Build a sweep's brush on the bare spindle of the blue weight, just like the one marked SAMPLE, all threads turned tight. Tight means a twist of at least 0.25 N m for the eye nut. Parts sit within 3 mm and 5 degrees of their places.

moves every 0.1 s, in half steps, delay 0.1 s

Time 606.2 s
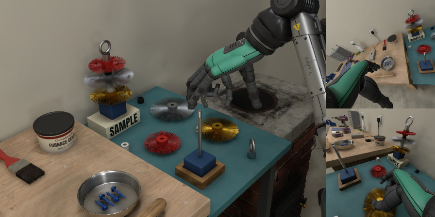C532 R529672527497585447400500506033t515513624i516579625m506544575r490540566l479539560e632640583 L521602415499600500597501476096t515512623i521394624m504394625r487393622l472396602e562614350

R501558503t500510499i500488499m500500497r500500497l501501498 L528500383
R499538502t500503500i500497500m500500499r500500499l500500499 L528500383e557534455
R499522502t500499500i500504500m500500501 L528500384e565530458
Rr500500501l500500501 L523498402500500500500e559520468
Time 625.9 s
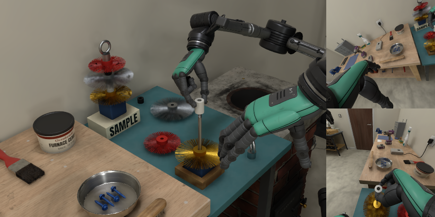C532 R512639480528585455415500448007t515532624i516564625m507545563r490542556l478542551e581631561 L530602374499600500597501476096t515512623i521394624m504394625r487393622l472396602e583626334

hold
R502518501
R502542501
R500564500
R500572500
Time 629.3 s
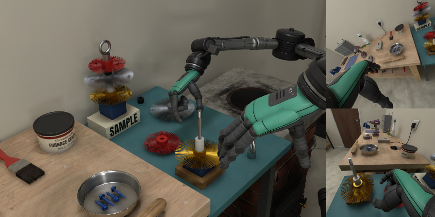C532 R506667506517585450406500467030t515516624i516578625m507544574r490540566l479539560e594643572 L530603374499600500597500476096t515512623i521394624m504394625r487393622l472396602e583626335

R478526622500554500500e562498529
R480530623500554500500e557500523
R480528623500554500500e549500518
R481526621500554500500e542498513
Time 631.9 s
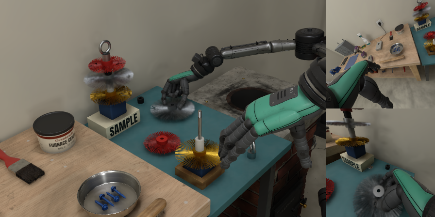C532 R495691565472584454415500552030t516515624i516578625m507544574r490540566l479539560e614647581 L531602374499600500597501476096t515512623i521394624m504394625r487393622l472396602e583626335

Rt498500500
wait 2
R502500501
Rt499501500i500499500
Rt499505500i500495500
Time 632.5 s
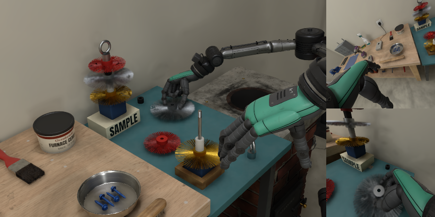C532 R495691565472585455415500552030t515516624i515578625m507544574r490540566l479539560e614647581 L530602374499600500597501476096t515512623i521394624m504394625r487393622l472396602e583626335

Rt500505500
Ri501496500
Rt499504500i500496500
Rt499504500i500496500
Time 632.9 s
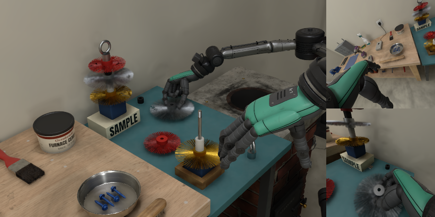C532 R495691565472585454415500552023t516520624i515573625m507544574r490540566l479539560e614646581 L530602374499600500597501476096t515512623i521394624m504394625r487393622l472396602e583626335

Ri500501500
Rt499504500
Rt499504500
Rt499504500
Rt499505500i500501500
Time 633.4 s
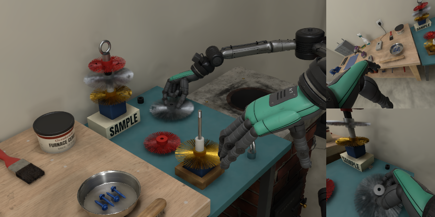C532 R495691565472585455415500552019t516524624i515574625m507544574r490540566l479539560e614646581 L530602374499600500597501476096t515512623i521394624m504394625r487393622l472396602e583626335

hold
Rt499505500
Rt499504500
Rt499504500i500500501
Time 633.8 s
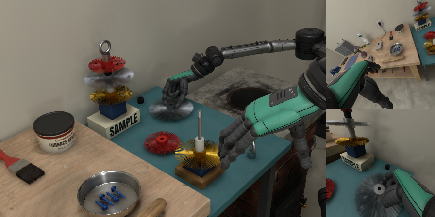C532 R495691565472585454415500552016t516529625i515576625m507544574r490540566l479539560e614646581 L530602374499600500597501476096t515512623i521394624m504394625r487393622l472396602e583626335

Rt499501499i500498500
Rt500507498i501490499m500500499r500500499l500500499
Rt500513496i502484497m500500497r500500497l501500497
Rt501515495i502483496
Rt500510497i501490498m500500497r500500497l501500497
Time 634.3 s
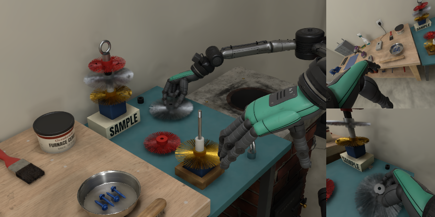C532 R495691565472585455415500552013t516531624i515575625m507544573r490540565l479539559e614646581 L530602374499600500597500476096t515512623i521394624m504394625r487393622l472396602e583626335

Rt499506498i500494499m500500497r500500497l500500498
Rt500506498m500500497r500500497l500500498
Rm500500497r500500497l500500498
Rm500500497r500500497l500501498
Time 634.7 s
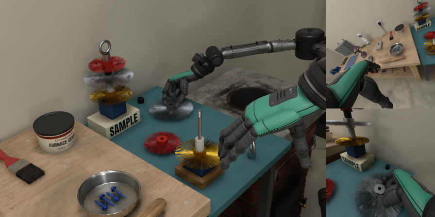C532 R495691565472585455415500552013t516531624i515575625m507544568r490540561l479539555e614647581 L530602374499600500597501476096t515512623i521394624m504394625r487393622l472396602e583626335

hold
Rm500500497r499501498l500501498
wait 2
R501478496m500501499r500502499l500501499
R503454486
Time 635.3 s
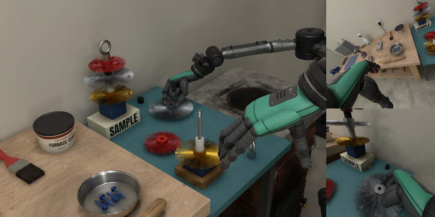C532 R495691565472585455415500552013t516531624i515575625m507544564r490541557l478541552e614647581 L530602374499600500597501476096t515512623i521394624m504394625r487393622l472396602e583626335

R505428463500488500500i501492499
R511418442500474500500t500506499i501493499
R515412420500462500500t500508498i501491499
R516414410500456500500t501510497i502490498
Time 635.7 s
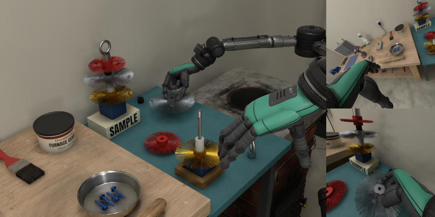C532 R497679558476585452411500545014t515530624i515575625m507545563r490542557l478542551e614644581 L530602374499600500597500476096t515512623i521394624m504394625r487393622l472396602e583626335

R517414402500454500500t501512497i501488498r500501499
R518416400500454500500t502514496i502487497e464478489
R518414400500454500500t502515495i502485497e459474485
R517416402500456500500t502516495i502484497
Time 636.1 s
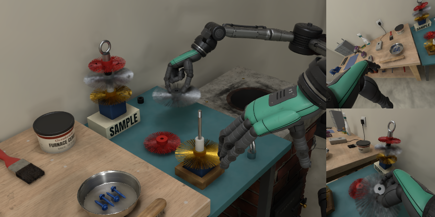C532 R501662538492585448401500515013t515531624i515574625m507545563r490543556l478542551e609641579 L530602374499600500597500476096t515512623i521394624m504394625r487393622l472396602e583626335

R517416402500456500500m500500499
R518420400498456499500
R516422397498454499500
R518430394500454500500e433470456
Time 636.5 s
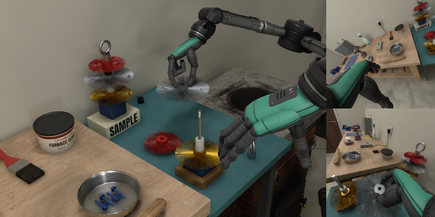C532 R505645518509585448402500483013t515531624i515574625m507545563r490543556l478542551e598636574 L530603374499600500597500476096t515512623i521394624m504394625r487393622l472396602e583625334

R521446386500462500500e441472457
R522464382500472500500e451478459
R522484393500478500500e460488464
R520498411500480500500e467494469
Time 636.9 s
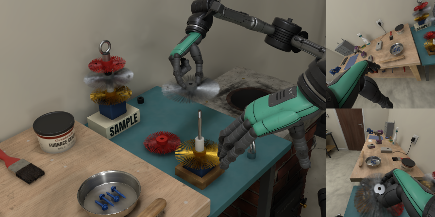C532 R509634495523585453410500456013t515531624i515574625m507545562r490543556l478542551e585631565 L530603374499600500597500476096t515512623i521394624m504394625r487393622l472396602e583626335

R515516437
R508520460498496499500
R504516482
hold
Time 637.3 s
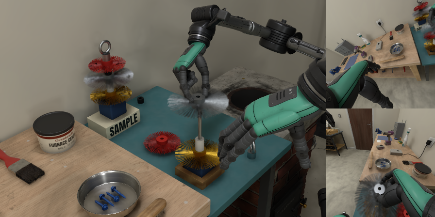C532 R512635481528585455414500448013t515531624i515574625m507545562r490543556l478542551e581631561 L530603374499600500597500476096t515512623i521394624m504394625r487393622l472396602e583626335

hold
R500498500
hold
R502500501
R504502501
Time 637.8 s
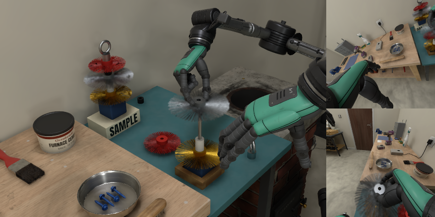C532 R513636480528585455414500448013t515531624i515574625m507545562r490543556l478542551e580631561 L530602374499600500597500476096t515512623i521394624m504394625r487393622l472396602e583626335

R504506501
R502510501
R500510500
R500506500
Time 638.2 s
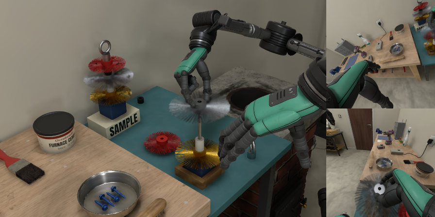C532 R513638480528585455414500448013t515531624i515574625m507545562r490543556l478542551e581632561 L530602374499600500597501476096t515512623i521394624m504394625r487393622l472396602e583626335

hold
hold
hold
R500518500
R500540500
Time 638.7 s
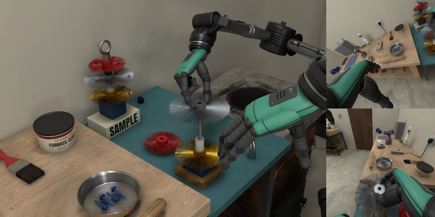C532 R513639480528585455414500448013t516531624i515574625m507545562r490543556l478542551e581632562 L530602374499600500597500476096t515512623i521394624m504394625r487393622l472396602e583626335

R499560502
R500568500t502515496e512526513
R501592498t498516495
R500564500
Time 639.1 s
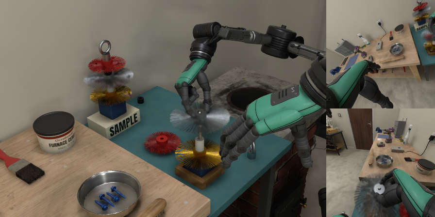C532 R513649480528585455414500448013t517531624i515574625m507545562r490543556l478542551e582637563 L531602374499600500597501476096t515512623i521394624m504394625r487393622l472396602e583626335

R502544501
R502526501t501513496i501489498
R500512500t501504499i500496499
Rt501499500i500501500
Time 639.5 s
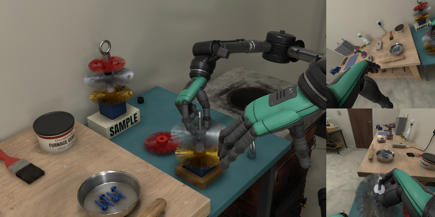C532 R513660480528585455414500448013t516531624i515574625m507545562r490543556l478542551e584642565 L530602374499600500597501476096t515512623i521394624m504394625r487393622l472396602e583626335

Rt500498500
Rt500498500i500501500
Rt500498500i500502500
Rt500493500i500506500m500500502r500499501l500499501
Rt499486500i500508500m500499506r500500503l500498504
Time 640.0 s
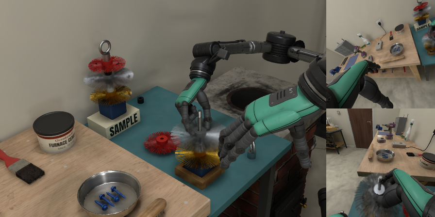C532 R513660480528585455414500448017t517528624i515576625m507545562r490543556l478542551e584642565 L530602374499600500597501476096t515512623i521394624m504394625r487393622l472396602e583626335

Rt498485500i500508500m500499508r500498506l500499503
Rt498488499i500506500m500499507r500499503l501498503
Rt498492499i500504500m500500506r500497504l501499504
Rt499500500i500496500r500499505l501499505
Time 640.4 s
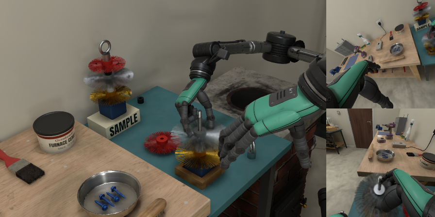C532 R513660480528585455414500448035t516513624i515584625m507543570r490541561l478540555e584642565 L530602374499600500597501476096t515512623i521394624m504394625r487393622l472396602e583626335

Rt500504501
Ri500494500
Rt500503500i500498500
R499498502t500505500i500496500
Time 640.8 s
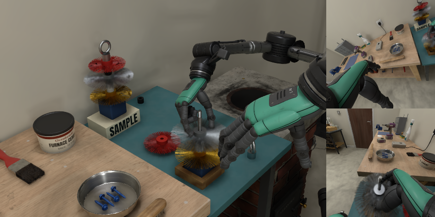C532 R513660480528585455414500448033t516513624i515581625m507544574r490540565l479539560e584642565 L530602374499600500597501476096t515512623i521394624m504394625r487393622l472396602e583626335

R491488514t499503500i500498500
R479478533t499499500i500501500
R465476562t500496500i500503500
R452484585500502500500t500502500i500497500
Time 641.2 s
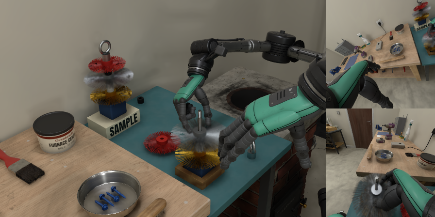C532 R511658483528585455414500448029t515516624i515578625m507544574r490540566l479539560e584641565 L530603374499600500597501476096t515512623i521394624m504394625r487393622l472396602e583626335

R449496598500510500500t500505500e507494505
R451510604500522500500i500495500e518496515
R454520607500542500500t500505500i500495500
R457530610502558501500t500500499i500498500
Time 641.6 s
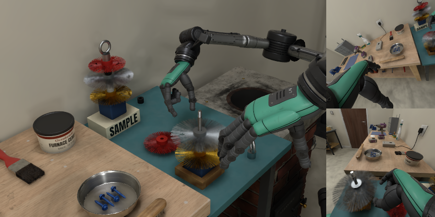C532 R501657502524585452411500455026t515519624i515576625m507544574r490540566l479539560e585640566 L530602374499600500597501476096t515512623i521394624m504394625r487393622l472396602e583625334

R458532614502562501500t500504499i500496499l500500499
R457536616500560500500t500501500i500499500l500501500
R457538616499560502500t500504500i500496500e533500521
R455538616501562503500t501509499i501491499m500500497r500500498l500501498
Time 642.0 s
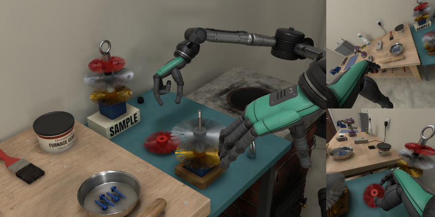C532 R491664525504585447400501495020t515522624i515572625m507544574r490540566l479539559e593642572 L530602374499600500597501476096t515512623i521394624m504394625r487393622l472396602e583626335

R455536616502560501500t500500501i499500500m499500501r500500501l500499500
R455538616500560500500t499497501i499503501r500500501l500499501
R455538616500560500500i499505501m500500502
R454538613502562501500
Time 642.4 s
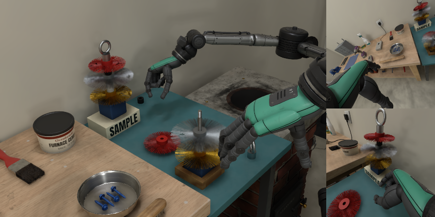C532 R481672550481585450407501537017t515524625i515570625m506544574r490540566l478539559e597642574 L530602374499600500597501476096t515512623i521394624m504394625r487393622l472396602e583626335

R458536604502564501500e475496487
R462534592502564501500e471496481
R467534577502550501500e468502477
R473538562502534501500e468510477
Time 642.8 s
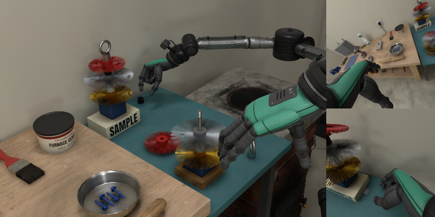C532 R472680573461585463432501573020t515522625i515571626m507544574r490540566l478539560e592642571 L530602374499600500597501476096t515512623i521394624m504394625r487393622l472396602e583626335

R480546542e477516481
R487544523502506501500
R494528511
R499514504
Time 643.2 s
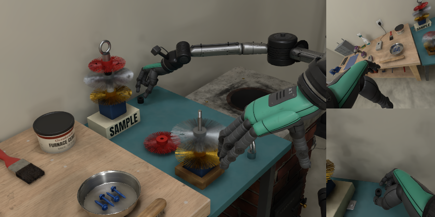C532 R467688583456585470444500583020t515522625i515571626m507544574r490540566l478539560e587645568 L530602374499600500597500476096t515512623i521394624m504394625r487393622l472396602e583626335

hold
hold
R500500500
hold
R500500500
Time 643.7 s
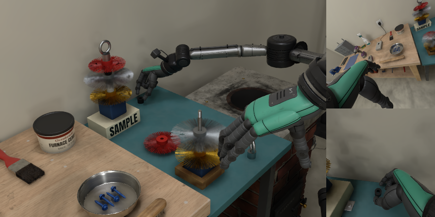C532 R467690583456585471444500583020t515522625i515571626m507544574r490540566l478539560e587646567 L530602374499600500597500476096t515512623i521394624m504394625r487393622l472396602e583626335

R499504502
R497508503
R497518501
R500524500
R500520500
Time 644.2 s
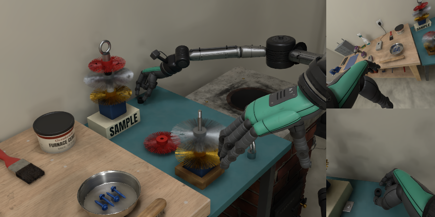C532 R467692584456585471444500583020t515522625i515571626m507544574r490540566l478539560e586647566 L530602374499600500597501476096t515512623i521394624m504394625r487393622l472396602e583626335

R500510500
hold
hold
hold
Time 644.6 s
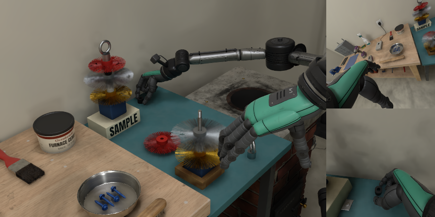C532 R467695584456585471444500583020t515522625i515571626m507544574r490540566l478539560e586648566 L530602374499600500597501476096t515512623i521394624m504394625r487393622l472396602e583626335

Rt500508500i500494500
hold
Rt500507500i500494500
Rt500506500i500494500
Rt500506500i500494500
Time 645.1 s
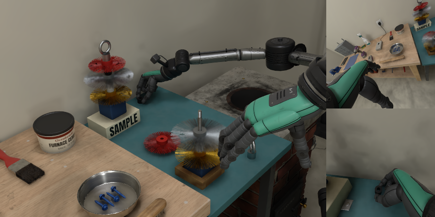C532 R467695584456585471444500583010t515530625i515566626m507544574r490540566l478539560e586648566 L530602374499600500597500476096t515512623i521394624m504394625r487393622l472396602e583626335

Rt501504499i501496499
Rt501509497i501491497m500500498r500500498l501501498
Rt501514495i502486495m500500497r500500497
Rt501515495i502486495m500500497r500500497l501501497
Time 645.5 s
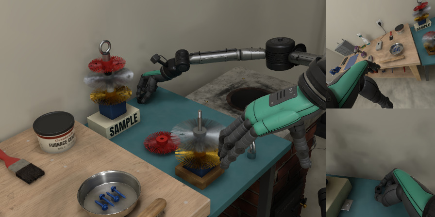C532 R467695584456585471444500583007t515531625i515564626m507544573r490540565l479539559e586648566 L530602374499600500597500476096t515512623i521394624m504394625r487393622l472396602e583626335

Rt501516495i502485495m500500497r500500497
Rm500500497r500500497l500500498
Rm500500497r500500497l500500498
Rt502515495m500500497r500500497l500500498
R503488497
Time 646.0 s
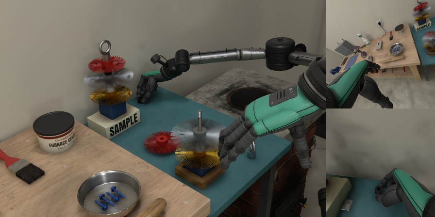C532 R467695584456585471444500583007t514532624i515563625m507544569r490540562l479540556e586648566 L530602374499600500597501476096t515512623i521394624m504394625r487393622l472396602e583626335

R505466491m500500497r500501497l500501498
R512446474500494500500
R521438450500484500500m500500497l500501498
R533438429500472500500r499501498l500501498e536474528
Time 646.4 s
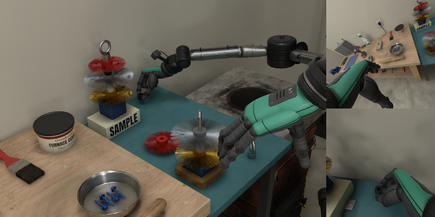C532 R468689581456585470443500582007t515532624i515563625m507544566r490541558l478541553e588646568 L530602374499600500597500476096t515512623i521394624m504394625r487393622l472396602e583626335

R538440414500460500500
R542444404498456499500m500501498r500501499
R544444399498456499500
R544442397498456499500
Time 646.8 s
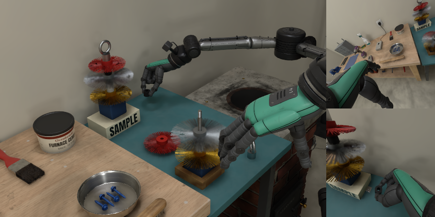C532 R475677564465585461425499566007t515532624i515563625m507544563r490542556l478542551e596642573 L530602374499600500597500476096t515512623i521394624m504394625r487393622l472396602e583625334

R545442395500456500500
R545442395500456500500e509482505
R545444395499456497500e502480501
R543444394499458497500
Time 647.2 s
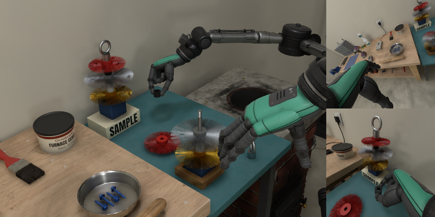C532 R485665543478585452409499541007t515532624i515563625m507545562r490542556l478542551e599639575 L530602374499600500597500476096t515512623i521394624m504394625r487393622l472396602e583626335

R541442394498458499500
R543442394498456499500
R543442394500456500500
R543444394500458500500
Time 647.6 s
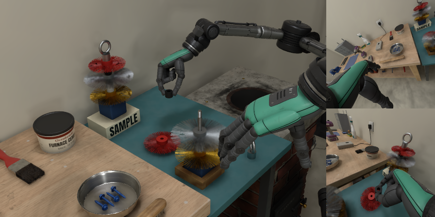C532 R494654521493585448401500512007t515532624i515563625m507545562r490542556l478542551e597636574 L530602374499600500597501476096t515512623i521394624m504394625r487393622l472396602e583626335

R543444394498458499500e466478477
R542446396498456499500
R541448400500452500500
R536460409500450500500
